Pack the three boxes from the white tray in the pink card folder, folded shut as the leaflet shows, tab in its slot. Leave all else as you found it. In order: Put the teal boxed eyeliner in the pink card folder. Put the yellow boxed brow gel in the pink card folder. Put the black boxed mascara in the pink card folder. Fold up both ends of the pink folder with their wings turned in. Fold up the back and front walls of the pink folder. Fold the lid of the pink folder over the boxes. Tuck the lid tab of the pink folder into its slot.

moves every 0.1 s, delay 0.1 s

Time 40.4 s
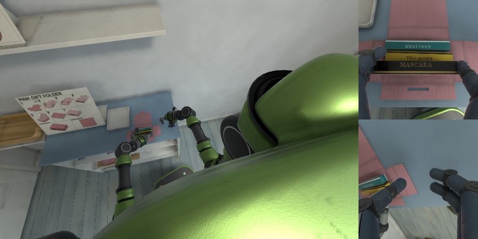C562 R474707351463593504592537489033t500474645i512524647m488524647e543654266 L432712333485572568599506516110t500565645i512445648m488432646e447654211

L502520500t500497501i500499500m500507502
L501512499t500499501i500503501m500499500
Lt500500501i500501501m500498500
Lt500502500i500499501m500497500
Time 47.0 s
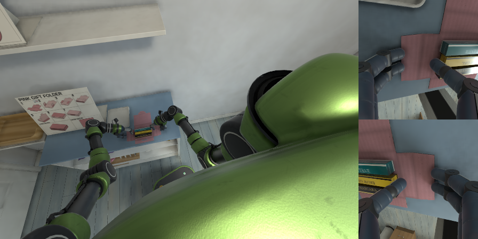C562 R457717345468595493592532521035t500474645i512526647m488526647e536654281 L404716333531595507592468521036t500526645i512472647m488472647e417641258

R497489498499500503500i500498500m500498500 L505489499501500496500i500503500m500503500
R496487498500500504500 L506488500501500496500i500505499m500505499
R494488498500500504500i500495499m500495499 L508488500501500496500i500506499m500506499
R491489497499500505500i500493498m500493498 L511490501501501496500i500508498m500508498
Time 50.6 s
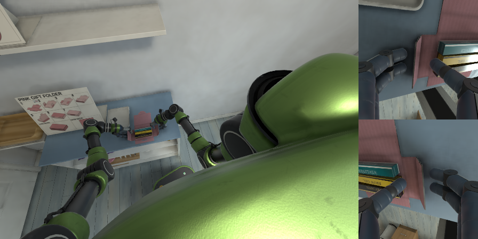C562 R456716347465593492591536521033t500474645i512524646m488524646e535654282 L405716334536593508591464521033t500526645i512476646m488475647e416639260

R483502499 L517502504
R487501498 L513501503
R490500497500500501500t500496501i500502500m500502500 L511500501t500504501i500498500m500498500
R492496497499500504500t500492502 L510497501501500496500t500508502
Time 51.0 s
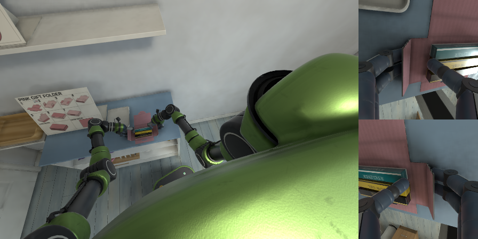C562 R451717347465593492591536521028t500480644i512525646m488525646e533654284 L409716336535593508591464521028t500521644i512475646m488475647e417640260

R493492498498500508500t500486503i500503500m500503500 L509492501502500492500t500513503i500497500m500497500
R491487497497500511500t500483504i500502500m500502500 L510487501503500489500t500517503i500497500
R490484497497500514500i500502500m500502500 L512484501503500487500m500498500
R488484496497500515500t500497500i500502500m500501500 L513484501503500485500t500503500i500498500m500498500
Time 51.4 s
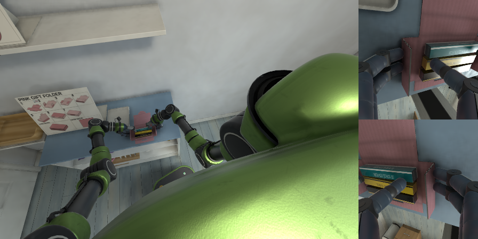C562 R448714346458590490588543520045t500469646i512531647m488531647e533654284 L412714336542590510588457520044t500531646i512470647m488470647e417640259

R487487495497500516500t500501499 L515487502503500485500
R486493495497500514500t500502499i500496499 L515494502503500486500i500503499m500504499
R487500496497500512500i500492499m500492499 L515501501503501487500i500508499m500508499
R490508497498500509500i500491500m500491500 L512508501i500510499m500510499
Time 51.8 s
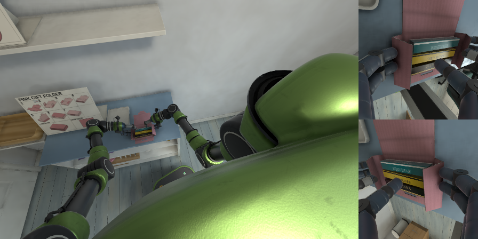C562 R445709346446583488581555519052t500468646i512537646m488537646e533654285 L414709338553584512582446519053t500532646i512462647m488462647e415638262

R495513498i500495501m500495501 L510513500502500494500t500502500i500504501m500504501
L508511498506498499500i500495502
L506505496511496503500i500488504m500489504
L508502495515494507500t500506500i500479504m500479504
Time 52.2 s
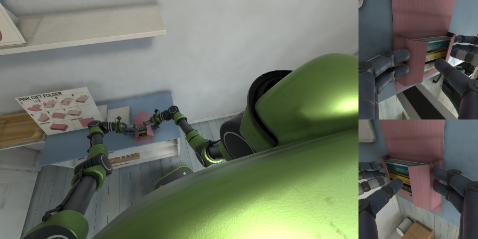C562 R442712346440579486577561518043t500469645i512528646m488528646e533654286 L417711338559580515578440517036t500533646i512480643m488480643e414636263

Ri500499500m500499500 L510501495516494509500t500501500i500483504m500481505
Ri500499500 L513500495517494511500t500508500i500488500m500469504
Ri500500501m500500501 L514500495517495512500t500502500i500500499
Ri500500501m500500501 L516502495517495512500t500510500i500494499m500461502
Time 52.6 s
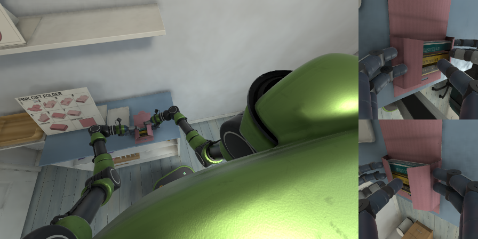C562 R443712346440579487577561518043t500469645i512529646m488529646e533654286 L419709338547581534584447512054t500539646i512460648m488474644e425648247

L516503495517496512500t500502500i500499500m500465502
Ri500499500m500499500 L516505494518496513500t500510499i500491499m500456498
L516508495516497513500t500502500i500498500m500461499
Ri500499499m500499499 L515510496511498514500t500510500i500490500m500454494
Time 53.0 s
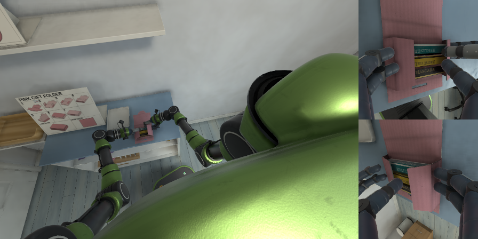C562 R442712346440579487577561518044t500469645i512530647m488530647e532654286 L422708337534580548590457507067t500544646i512457647m488463645e432652238

L515512498505500514500t500502500i500497500m500461495
L514514500500500514500t500510500i500490500m500455491
L513516501498500514500t500503500i500496500m500461492
L511517501497500514500t500511500i500489500m500456488
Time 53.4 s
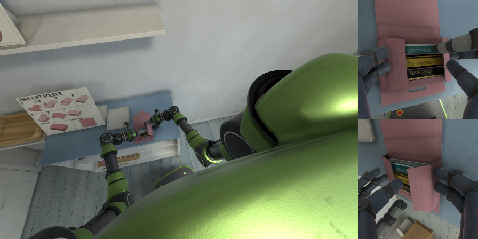C562 R442712346440579487577562518044t500469645i512530646m488530646e531654287 L428708337517581556597476506089t500553646i512448647m488447646e439654228

L509519500496500513500t500516499i500484499m500458486
L506520499496501513500t500517500i500485500m500458483
R499500500i500500501m500500501 L504519499496500512500t500512500i500488500m500475488
L502514499497500511500t500507500i500493500m500493497
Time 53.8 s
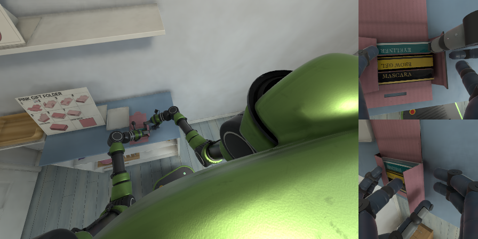C562 R442712346440579486577562518044t500469645i512529646m488530646e532654286 L431712337503585552599492506126t500568646i512433647m488408635e441654227

L502510499498500509500t500501500i500499500m500509507
L501507498t500499500m500516512
R502499499500500499500 L500506498t500496500i500504500m500525515
R507497501501500494500i500500499m500500499 L499505499500500500500i500503500m500528514
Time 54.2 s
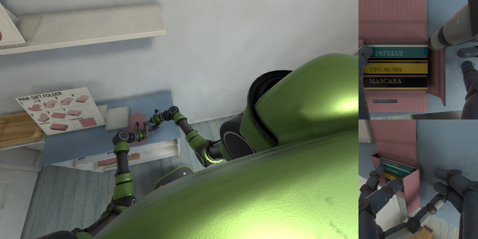C562 R442712345440579486577562518044t500469645i512530647m488530647e533654286 L431716337493586550600505506126t500573646i512429647m488402633e442654226

R515492503502500489500t500497500i500504499m500504499 Lt500496500i500504500m500527513
R527486505502503488500t500488500i500513500m500513500 Lt500496499i500502499m500525511
R538480506502506489500t500480500i500520500m500520500 L502504499m500524511
R545478506502508490500t500476500i500524500m500524500 Lt500499500m500524511
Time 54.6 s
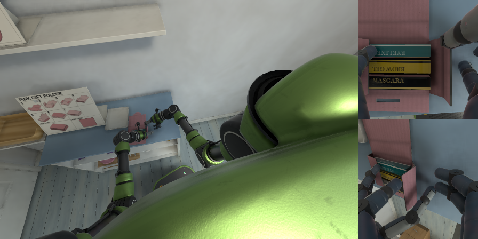C562 R448709347448585489583553517058t500462646i512537647m488537647e535654282 L430716337490586550599508507126t500567646i512434647m488408636e443654226

R549478504501509490500 Lm500525511
R550481500501510489500
R549485497501511489500
R535491497501508491500i500502500
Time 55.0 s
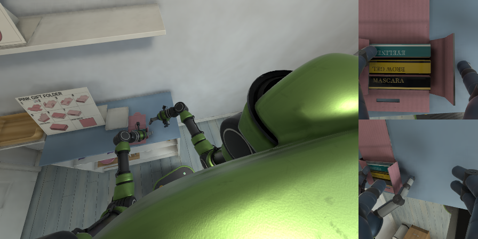C562 R461703348456589494589545511097t500442646i512556647m488556647e539655276 L430716337490586550599508507126t500567646i512434646m488409636e442654226

R520495498m500501500
Lm500522510
Lt500497501i500503501m500522511
Lt500492502i500506502m500525512
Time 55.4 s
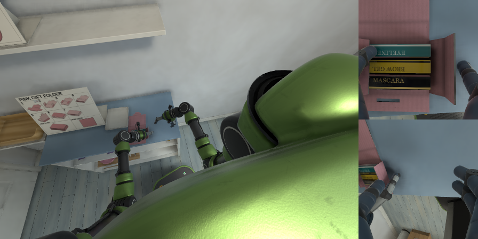C562 R471701348462593498593538505100t500441646i512558647m488558647e541655271 L430716337490586550599508507126t500567646i512434646m488409636e442654226

Lt500488502i500510502m500528513
Lt500489502m500529513
hold
R500501500 Lt500511498i500493499m500527510
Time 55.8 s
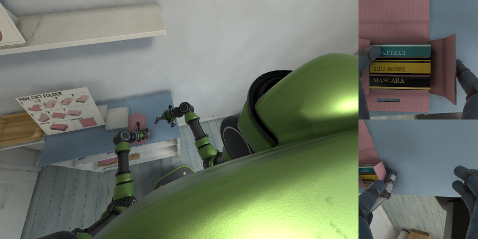C562 R471701348463593498593538505100t500441646i512558647m488558647e541655271 L430716337489586550599508507113t500555648i512441648m488410638e442654226

Li500490498m500531510
Li500490498m500536511
R500500500 Li500497499m500541511
Lt500501499i500501500m500545511
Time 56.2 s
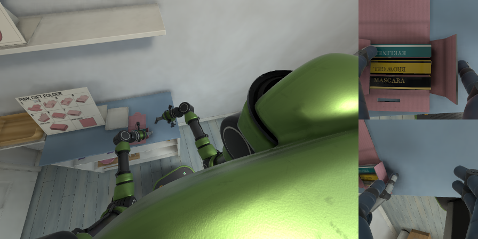C562 R471701348463593498593538505100t500441646i512558647m488558647e541655271 L430716337489586550599509507126t500567646i512432646m488413638e442654226

Lm500547510
Lm500549509
L501506498499500497500t500503500i500498500m500547510
L496503497498499502500m500548510
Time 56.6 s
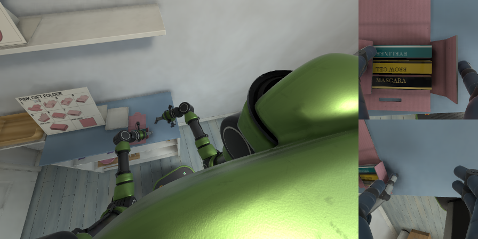C562 R470701348463593498593538505100t500441646i512558647m488558647e541655271 L430715337488586550599510507123t500567645i512434646m488421641e442654226

L494502497498499504500t500499500i500501500m500551507
L493503497m500548505
L494504497500500499500t500495500i500505500m500514502
L494506497t500493501i500506501m500503500
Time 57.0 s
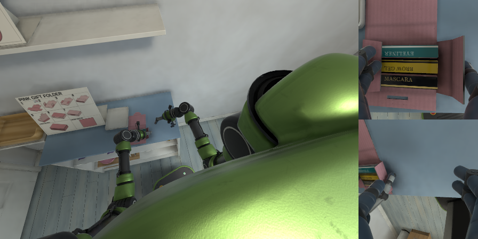C562 R470701348463593498593538505100t500441646i512558647m488558647e541655271 L427714337480585548598518508112t500567646i512434647m488442648e443654226

L495506497500501497500t500482503i500515503m500509501
L494506497499501498500t500470502i500523503m500519501
L494506497t500467500i500525501m500524501
L494506497t500477497i500520498m500524499
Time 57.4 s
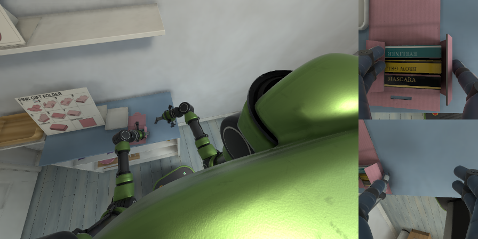C562 R470701348462593498593538505100t500441646i512558647m488558647e541655271 L425714336480585548598519507088t500551648i512448649m488444648e442654225

L494506498499500498500t500481495i500513497m500525498
L494505498t500484496i500507497
L495499498500500497500t500489498i500499500m500521500
L495488498501500495500t500508503i500482503m500503503
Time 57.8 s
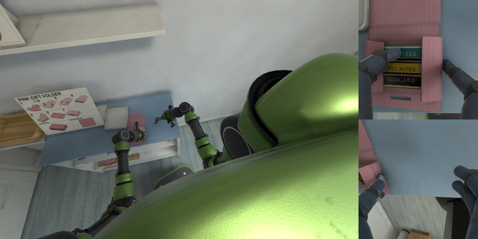C562 R470701348462593498593538505100t500441646i512558647m488558647e541655271 L424715336479586547598520506060t500538646i512469646m488453646e442654226

L491475498502499491500t500531502i500464502m500479502
L483464498503498486500t500534499i500463499m500470499
L481466497502498485500t500527496i500475497
L486477498t500513496
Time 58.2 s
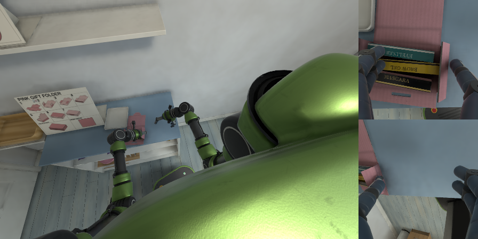C562 R471701348463593498593538505100t500441646i512558647m488558647e541655270 L422709335486586548599512507109t500563648i512438649m488437649e442654225

L493489498501499495500t500504499
hold
hold
hold
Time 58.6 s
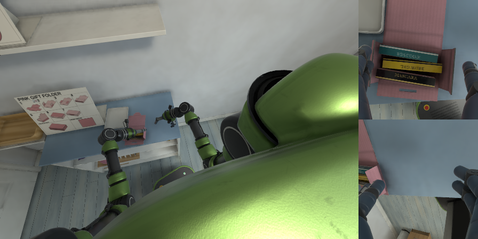C562 R471701348463593498593538505100t500441646i512558647m488558647e541655270 L419703335493587550600503509126t500575645i512427647m488426647e441654227

Li500499500
Lt500505498i500494498m500495498
Lt500514492i500485492m500485492
Lt500522485i500478486m500477486
Lt500522484i500477484m500477484
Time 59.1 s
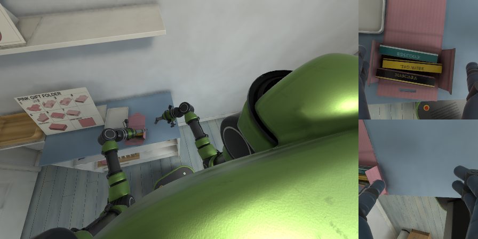C562 R471701348463593498593538505100t500441646i512558647m488558647e541655270 L419703335493586550600503509126t500584641i512418643m488418643e441654226

Lt500515488m500484488
hold
hold
hold
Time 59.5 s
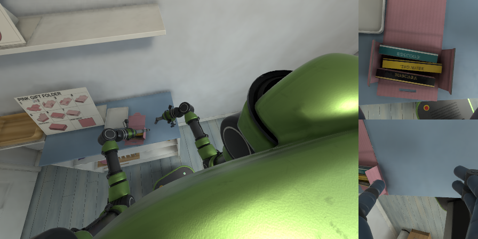C562 R471701348463593498593538505100t500441646i512558647m488558647e541655270 L419703335493586550600503509126t500601629i512398629m488400630e441654226

L496512500500504500500
L491524499500508500500
L490534499
L492537499
L496536499
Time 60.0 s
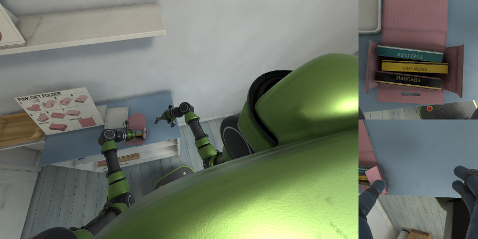C562 R471701348463593498593538505100t500441646i512558647m488558647e541655270 L417709335496586550600503503126t500601629i512398629m488400630e439654229

L498531499500501500500t500499501i500504502m500502501
L500520498t500497502i500502501m500502502
Lt500493505i500504503m500505504
L502502498t500496503i500500501m500502502
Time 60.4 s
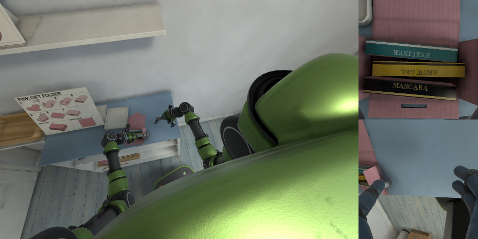C562 R471701348463593498593538505100t500441646i512558647m488558647e541655270 L416720335497586550600503501126t500600629i512401631m488401631e438653231

L502499498t500496503i500502502m500504503
L502498497
L502498497
L502497497m500502501
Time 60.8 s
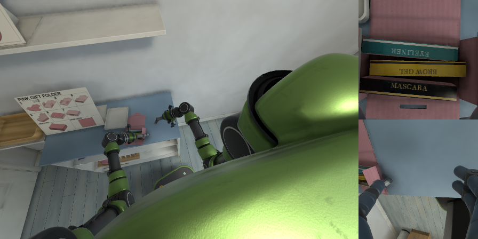C562 R471702348463593498593538505100t500441646i512558647m488558647e541655270 L416720334497587550600503501126t500595633i512403633m488404633e438654230

L502496497500501501500
L502495497t500498501
L502495497i500502501m500502501
L501495498t500497502i500503502m500503502
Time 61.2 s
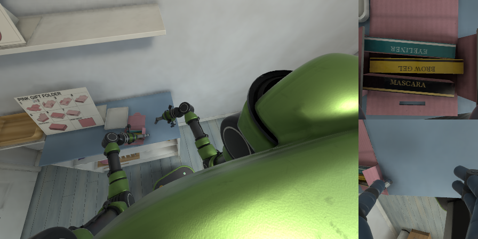C562 R471701348463593498593538505100t500441646i512558647m488558647e541655270 L417719333497587550600504501126t500594633i512403633m488405634e439654230

L501496498t500494503i500506503m500506503
L502497498t500496503i500500499m500501500
L502498498t500489507i500508504m500508505
L502498498500501500500t500491507i500510507m500513509
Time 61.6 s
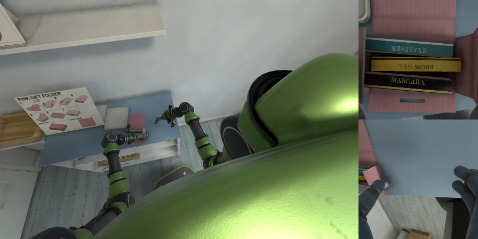C562 R471701348463593498593538505100t500441646i512558647m488558647e541655270 L417718333496587550600504500126t500589636i512408635m488409636e439654229

L502498498t500501499i500511507m500501500
Lt500506496i500512508
Lt500495503i500504502m500505503
Lt500479509i500510504m500517508
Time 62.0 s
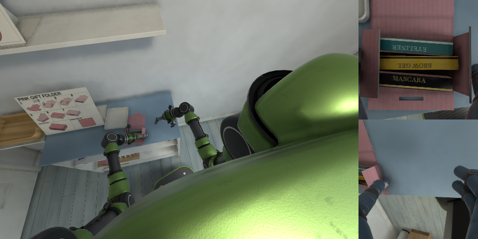C562 R471701348463593498593538505100t500441646i512558647m488558647e541655270 L417717333497587550600504500126t500586638i512418642m488413638e439654229

Lt500466512i500520506m500527511
Lt500466509i500526507m500528509
Lt500479504i500517504m500522506
Lt500477503i500523506m500526506
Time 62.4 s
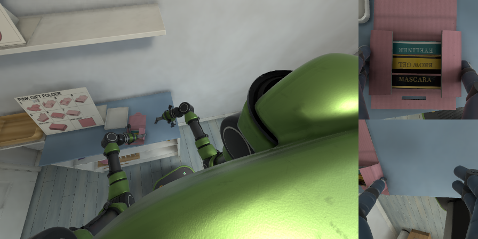C562 R471701348463593498593538505100t500441646i512558647m488558647e541655270 L418717333497587550600504500124t500568647i512428646m488425645e439654229

Lt500479503i500521506m500522506
Lt500487503i500515505m500518505
Lt500498502i500506503m500509504
Lt500503501i500500501m500502502
Lt500506499i500498500m500500501
Lt500505499m500501501
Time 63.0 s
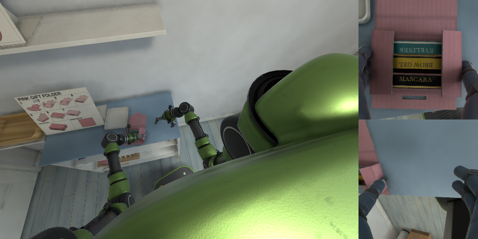C562 R471701348463593498593538505100t500441646i512558647m488558647e541655270 L418717333496587550600504500126t500572646i512426647m488424645e440654228

Lt500504499
hold
Lm500504502
hold
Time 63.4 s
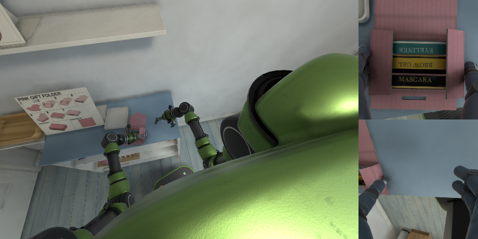C562 R471701348463593498593538505100t500441646i512558647m488558647e541655270 L418717333497587550600504500126t500577645i512425646m488423645e440654228

Lm500505502
Lt500499500m500505502
Lt500498500
Li500506500m500503501
Lm500502501
Lt500497501i500501500m500503501
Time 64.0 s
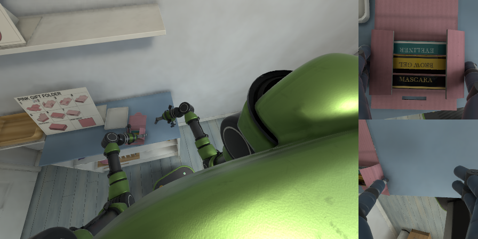C562 R471701348463593498593538505100t500441646i512558647m488558647e541655270 L418717333497587550600504500126t500576645i512428646m488425646e440654228

L500500499t500484505i500508504m500512504
Lt500470507i500519506m500522506
Lt500462506i500530507m500531507
Li500530506m500531507
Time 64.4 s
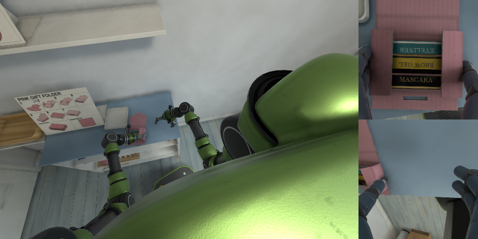C562 R471701348463593498593538505100t500441646i512558647m488558647e541655270 L418717333497587550600504500125t500570647i512429647m488426647e439654228

Lt500465504i500531505m500532506
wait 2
R497502497506495502500t500491500i500508500m500509500 L500498500
R495504495511489504500i500509500 L500495500
R493506492516485505500 L501491500
R492507491517483506500 L501487500
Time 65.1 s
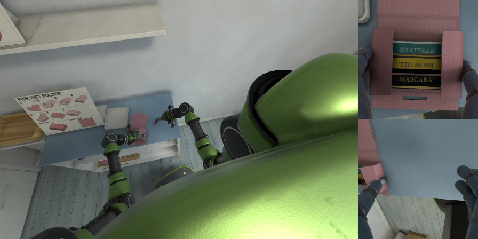C562 R470702347461592501592539511113t500435646i512564647m488564647e542654269 L418717333496587550600504500124t500569647i512429647m488427647e440654228

R492507491518483506500t500499500 L502484500500501500500
R492507492518483506500 L502482501
R492507492518483506500 L503481503500504500500
R492507492518482506500 L504481506500506500500
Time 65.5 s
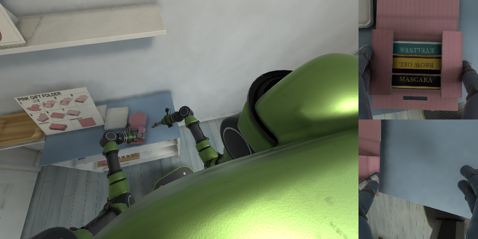C562 R467705345453588511583540538118t500432645i512567647m488566647e543654267 L418712333497587550600504499124t500569647i512429647m488427647e440654228

R492507492518482506500 L506482508500508500500
R492507492518482506500 L507484508500508500500
R492508492518483506500 L508487509500509500500
R492507491517483506500 L508490509500509500500
